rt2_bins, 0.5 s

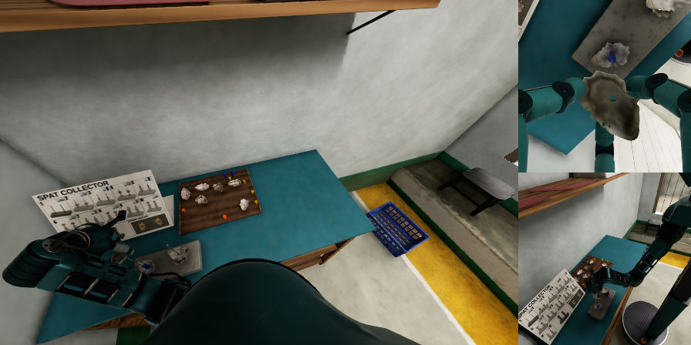R 307 422 241, 6 0 -100, -93 -36 -6, 41, tips 0 -27 152, 26 15 152, -25 14 152. Base. Camera 107 -7 826, 64 -6 -77, -10 -100 0

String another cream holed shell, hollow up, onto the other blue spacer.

0 128 128 116 128 128 128 210 128 128 128 128 128 129 128 128 128 128 128 128
